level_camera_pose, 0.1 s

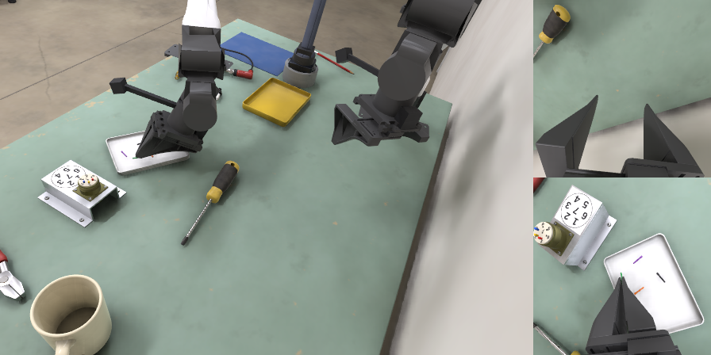R -176 522 537, -43 88 -20, -29 8 95, 2. L 220 389 502, -7 99 -8, 93 10 36, 75. Camera 555, 11 71 69, 99 -15 0
R456630384457588480471508595002 L555597375493599492593510536075

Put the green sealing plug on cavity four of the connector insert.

R454625380464588468490530595000
